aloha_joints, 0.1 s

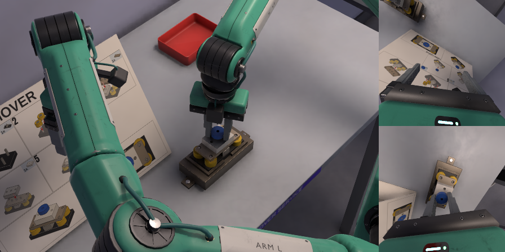R joints 120 20 -114 113 -68 68 163, 473 -26 97, 0 0 -100, -99 -16 0, 28. L joints 117 30 -102 77 -67 97 -134, 661 182 251, 0 0 -100, 0 100 0, 110. Torso joints 540. Camera 172 745 1073, 28 -59 -76, -91 -42 -1
[2.050, 0.522, -1.788, 1.349, -1.178, 1.690, -2.336, 1.00, 2.102, 0.346, -1.994, 1.972, -1.179, 1.190, 2.851, 0.25, 0.540]

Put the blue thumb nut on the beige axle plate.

[2.050, 0.522, -1.788, 1.349, -1.178, 1.690, -2.336, 1.00, 2.102, 0.347, -1.992, 1.973, -1.179, 1.192, 2.843, 0.35, 0.540]
